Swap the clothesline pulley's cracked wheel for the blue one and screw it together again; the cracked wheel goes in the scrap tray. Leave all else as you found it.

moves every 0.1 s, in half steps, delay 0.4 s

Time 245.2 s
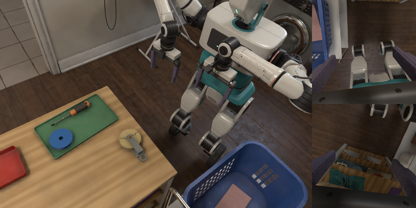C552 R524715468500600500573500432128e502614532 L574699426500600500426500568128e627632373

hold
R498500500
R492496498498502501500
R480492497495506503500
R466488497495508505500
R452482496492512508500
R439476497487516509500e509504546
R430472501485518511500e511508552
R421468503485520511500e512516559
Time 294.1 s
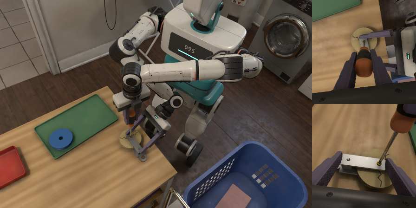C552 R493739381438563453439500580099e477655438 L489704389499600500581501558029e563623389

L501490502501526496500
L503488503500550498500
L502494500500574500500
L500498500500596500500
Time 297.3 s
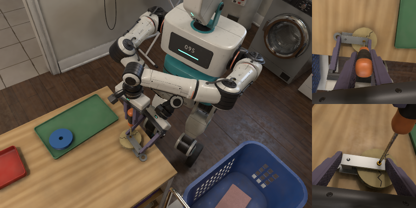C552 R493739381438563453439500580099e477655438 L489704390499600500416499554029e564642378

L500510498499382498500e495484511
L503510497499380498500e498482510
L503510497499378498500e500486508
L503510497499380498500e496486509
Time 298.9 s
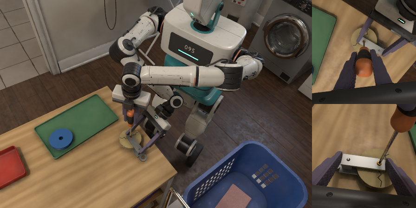C552 R493739381438563453439500580099e477655438 L489704389499600501599501487029e564628386

hold
hold
L503510503500498498500
hold
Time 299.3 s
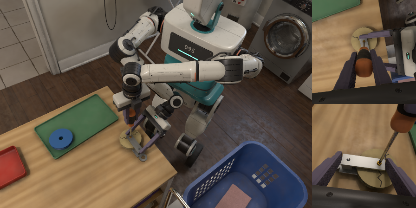C552 R493739381438563453439500580099e477655438 L489704389499600500582501558029e564624389

hold
L502498500503510497500
L502488500503526497500
L504488501501550496500
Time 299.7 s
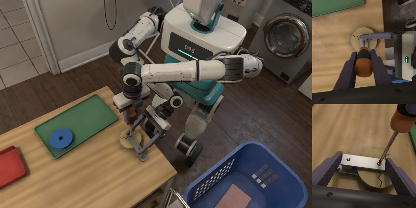C552 R493739381438563453439500580099e477655438 L489704389499600500579501561029e564624389

L502494500500574500500
L498498500500596500500
L498500500500610500500
L498500500500616500500
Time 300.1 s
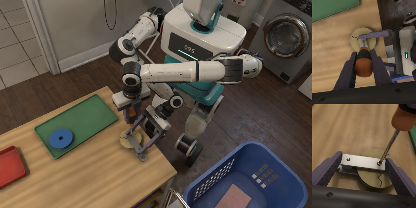C552 R493739381438563453439500580099e477655438 L489702389500600501587499549029e564624389

L500500500500618500500e502512490
L500500500500618500500
L500500500500616500500
L500500500500616500500
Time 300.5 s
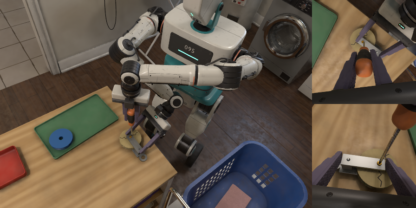C552 R493739381438563453439500580099e477655438 L489702389502600501597499476029e563628386

L500500500502618500500
L500500500502618500500
L500500500500618500500
L500500502500618500500e499510496
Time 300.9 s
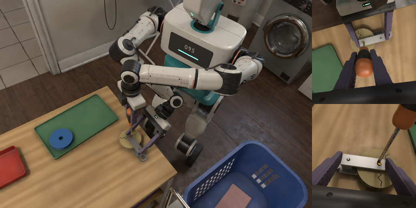C552 R493739381438563453439500580099e477654438 L489702389501600499542499409029e563631384

L500500500500616500500
L500498500500616500500
L500500500500618500500
L500500500500618500500
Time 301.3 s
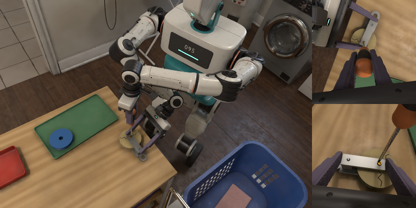C552 R493739381438563453439500580099e477654438 L489702389500600499455499411029e564635381

L500500500500618500500
L500500502498618500500
L500500502498614500500
L500500502500604498500
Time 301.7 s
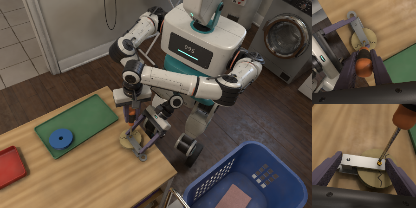C552 R493739381438563453439500579099e477655438 L489702389499600499402499479029e564638380

L500500500500586498500
L500500500500550500500
hold
L500500498500502500500
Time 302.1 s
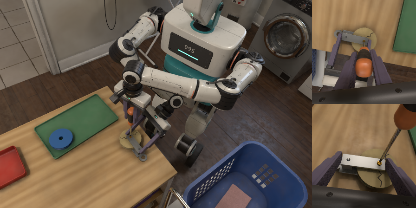C552 R493739381438563453439500580099e477655438 L489702389499600500421499562029e564642378

hold
hold
L500502502e501490502
L500508502e502496500
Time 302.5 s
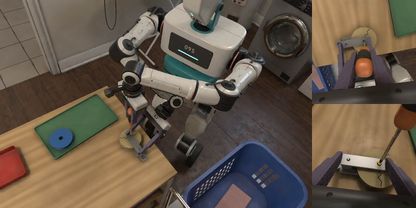C552 R493739381438563453439500580099e477655438 L489702389499600501444499583029e564643378

L500512502
L500516500500494500500
L500512500500458500500
L500512500500420500500
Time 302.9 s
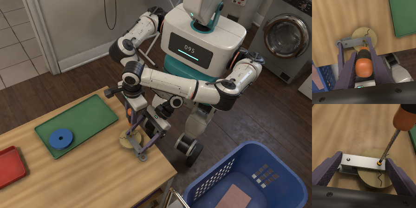C552 R493739381438563453439500580099e477655438 L489703389499600501444499583029e564643378

L500512498500396500500
L500512498500386500500
L500512498500382500500
L500512498500380500500
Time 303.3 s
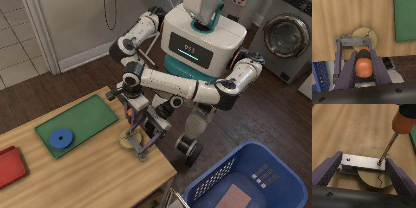C552 R493739382438563453439500580099e477655438 L489704390499600500427499569029e564643378

L500512498498380500500e498484508
L500512498499382498500e498482510
L501512496499382498500
L503512497499382498500
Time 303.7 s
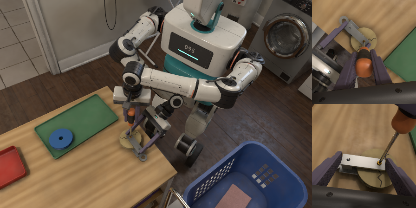C552 R493739382438563453439500580099e477655438 L489704390499600500400499490029e564641379

L503512497499380498500
L505512497499380498500
L505512497499382498500
L505512497499382496500e497484514
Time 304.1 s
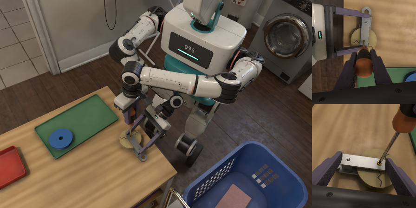C552 R493739381438563453439500580099e477654438 L489704390499600499445499416029e564637381

L504512499501380496500e494482515
L504512499499380496500
L504512501499382496500
L504512499501382496500
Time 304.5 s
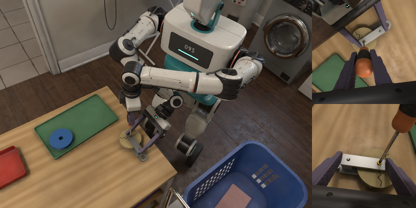C552 R493739381438563453439500580099e477655438 L489704389499600500531500405029e564634382

L504512499501382496500
L504512501501382496500
L503512503501388496500
L503512503501404496500
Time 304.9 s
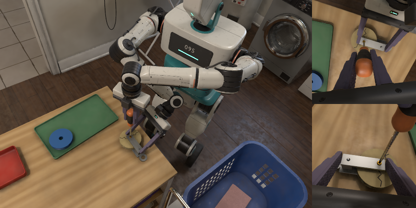C552 R493739382438563453439500580099e477655438 L489704389499600500594500465029e564630384

L503512503501442496500
hold
L504512501502496499500
hold
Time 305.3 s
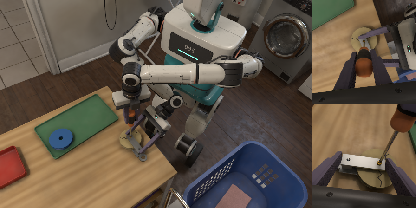C552 R493739381438563453439500580099e477655438 L489704389499600500588500547029e564626387

hold
L501500502501512496500
L503490503501526496500
L504488501501550496500
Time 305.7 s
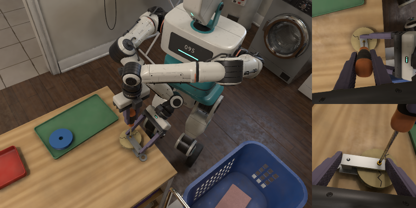C552 R493739381438563453439500580099e477655438 L489704389499600501579500562029e564625388

L502494500500576498500e497508495
L498500500500596500500
L498498500500610500500
L500500498500616500500
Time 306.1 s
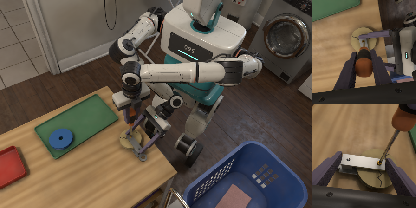C552 R493739381438563453439500580099e477655438 L489702389501600501587499550029e564625388

L500500498502614500500
L500500500500604500500
L498500500500586500500
L500510500500550500500
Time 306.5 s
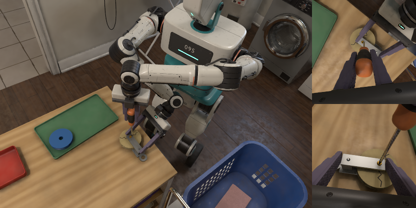C552 R493739381438563453439500580099e477654438 L489702389502600500597498476029e563628386

L500520500500510500500
L500518500500460500500
L500518500500420500500e500490508
L500518500500396500500
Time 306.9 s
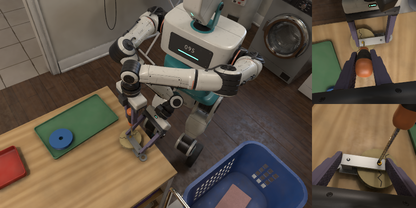C552 R493739381438563453439500580099e477654438 L489702389502600499558499419029e563632384

L500518500500384500500
L500518500500380500500
L500518498498382500500
L499518498499390498500
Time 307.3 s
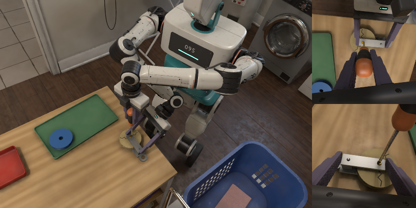C552 R493739382438563453439500580099e477655438 L490703389501600500584499445029e563631384

L500518498499402498500
L500518498498440500500
L503518497496478499500
L501518496
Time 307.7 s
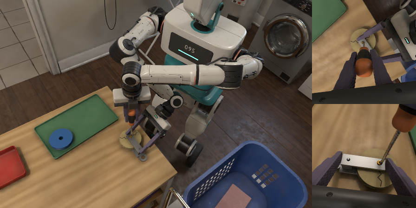C552 R493739382438563453439500580099e477655438 L489703390500600502596499529029e564628386

L501518496499498498500
hold
hold
L503502497497510497500
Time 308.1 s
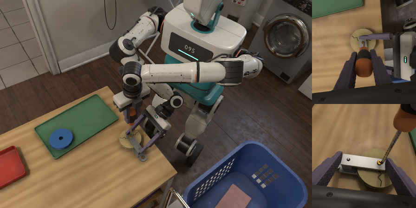C552 R493739382438563453439500580099e477655438 L489703390499600502579499561029e564625388

L503490497497526497500
L500488498498550500500
L500492500500574500500
L500498500500594500500e500510492
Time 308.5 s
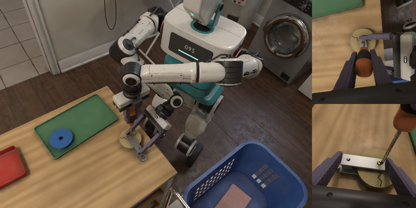C552 R493739382438563453439500580099e477655438 L489703390500600502580499560029e564626388

L498500500502610500500
L500500500502616500500
L500500498500614500500
L500500500500604500500
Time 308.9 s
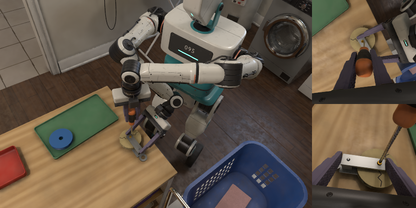C552 R493739381438563453439500579099e477655438 L490701389501600501598499519029e563627387

L500500502500586500500
L500500500500550500500
hold
hold
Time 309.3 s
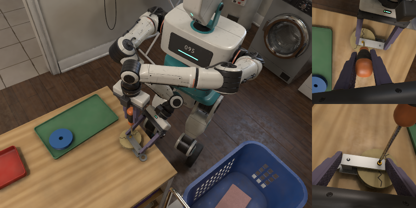C552 R493739381438563453439500580099e477655438 L489701389501600500579499438029e563630385

hold
L492506500500500502500
L487514501499500504500
L491520502
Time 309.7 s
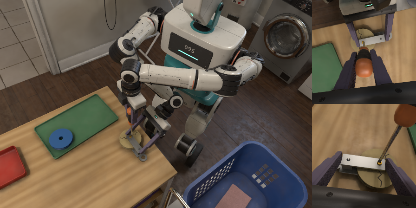C552 R493739381438563453439500580099e477655438 L489701389502600500556499417029e563632384

L498520501500494502500
L498520501500460502500
L498520500502420500500e499492506
L498520500502396500500e498486510
L500520502500386500500
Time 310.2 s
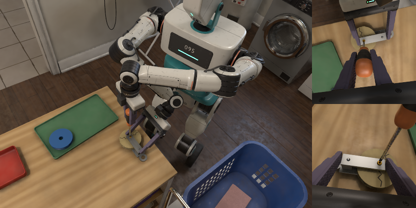C552 R493739381438563453439500580099e477655438 L488703389500600499556499417029e563633384

L500520500500382500500
L498518500500384502500
L498516500500390502500
L498516500500404502500
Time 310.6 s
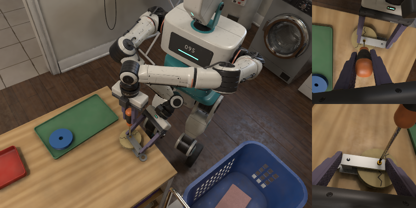C552 R493739382438563453439500580099e477655438 L488703389500600499590499456029e562630386

L498516500500442502500
L498516500500478502500
hold
L498514500
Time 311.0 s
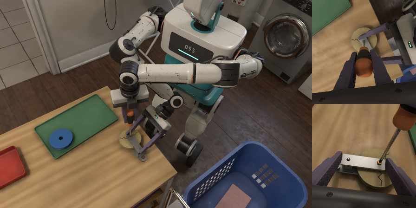C552 R493739382438563453439500580099e477655438 L488703389501600499592499539029e562627388

L498512500
L498502500502498500500
L498490500501494502500
L498488501
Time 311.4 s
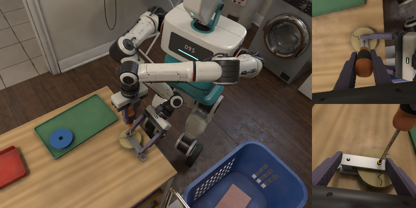C552 R493739382438563453439500580099e477655438 L488704389501600499579500562029e562626389

L500492502500506502500
L500500500500542500500
L500500498500582498500
L500500500500606498500
L500500502500614500500
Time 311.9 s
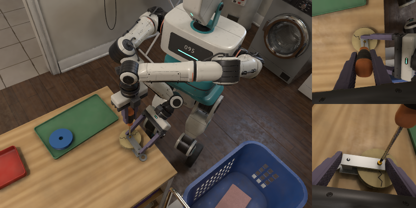C552 R493739381438563453439500580099e477655438 L488702389500600500577500564029e562625389

L500500500500616500500e502512490
L500500500500618500500
L500498500502618500500
L500500500502616500500
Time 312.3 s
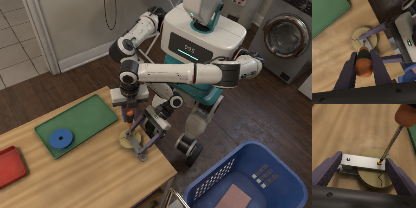C552 R493739381438563453439500580099e477654438 L488702389501600500599499515029e562628387

L498500500500616500500
L500500502500618500500
L500500500500618500500
L500500500500618500500
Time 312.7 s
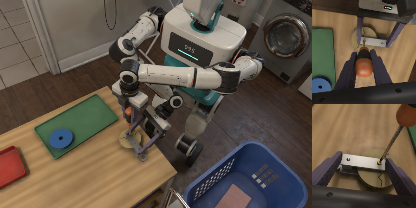C552 R493739381438563453439500580099e477655438 L488702390500600500574500433029e562632385

L500500500500618500500
L500500500500618500500e501508496
L500500500500616500500
L500500500500616500500
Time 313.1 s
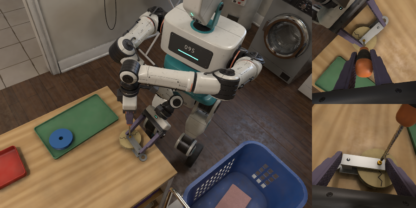C552 R493739381438563453439500580099e477655438 L488702389500600500494500400029e563636382

L500500500500618500500
L500500500500618500500
L500500502500618500500
L502500500499616498500
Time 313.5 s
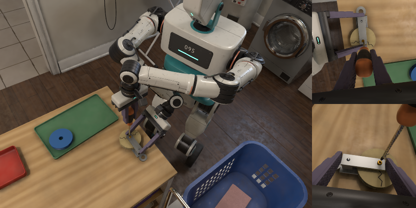C552 R493739381438563453439500580099e477655438 L488702389499600500418499442029e563638381

L502500500498610500500
L500500500500598500500
L500500500500560500500
hold
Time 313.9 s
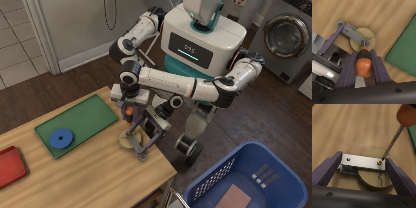C552 R493739381438563453439500579099e477655438 L488702390499600501404499528029e562642380

L500498502500504500500
L500498500
hold
hold
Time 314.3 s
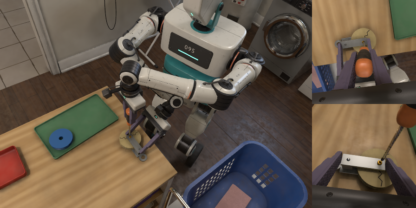C552 R493739381438563453439500580099e477655438 L488702389500600501443499582029e562644380

L506504500
L511508499
L507514498
L502516499500492500500
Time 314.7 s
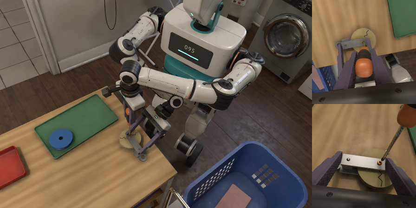C552 R493739381438563453439500580099e477655438 L488702390500600501444499583029e562644380

L502514500500458498500
L500514500500420498500e499492504
L500514498500396498500
L500514498500386498500
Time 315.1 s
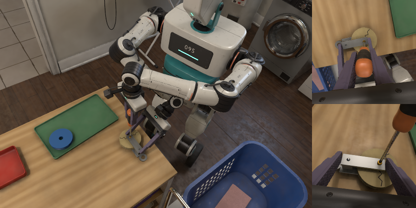C552 R493739381438563453439500580099e477655438 L489704389499600500444499583029e563644378

L500514498500382498500
L500514498500380498500
L500514498500380498500
L502514499500382500500
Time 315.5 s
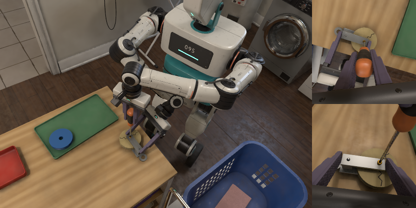C552 R493739382438563453439500580099e477655438 L489704389499600500406499534029e564642379

L502514499498382500500e501484504
L500512498499380498500e500484508
L500514498500380498500e496488507
L501512496500382498500e498488508
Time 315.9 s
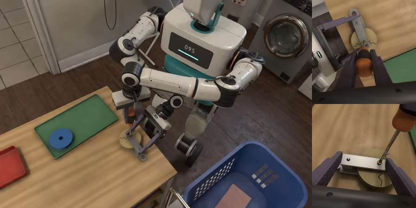C552 R493739382438563453439500580099e477655438 L489704389499600500415499448029e564640380

L502512499500382498500
L502512499499380498500
L502512499499380498500
L502512499499382496500
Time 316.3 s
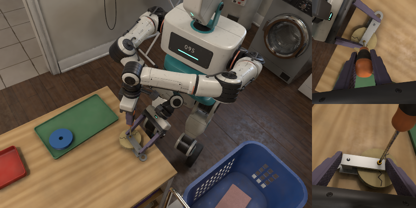C552 R493739381438563453439500580099e477655438 L489704389499600500487500401029e564637381

L502512499501382496500
L502512499499382498500
L504512499499382498500e496480516
L504512499501382496500e494480517
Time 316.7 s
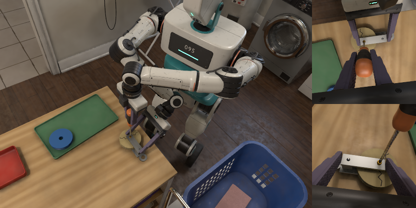C552 R493739382438563453439500580099e477655438 L489704389499600500569501428029e564633382

L502512499501388496500
L502512500499404496500
L502512500499442496500
hold
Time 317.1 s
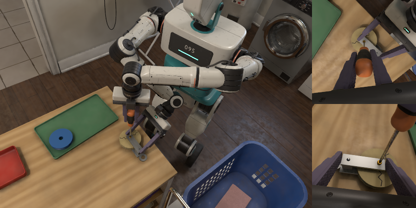C552 R493739382438563453439500580099e477655438 L489704389499600500600501509029e564629385

L504512499500496498500
hold
hold
L502500500501496496500
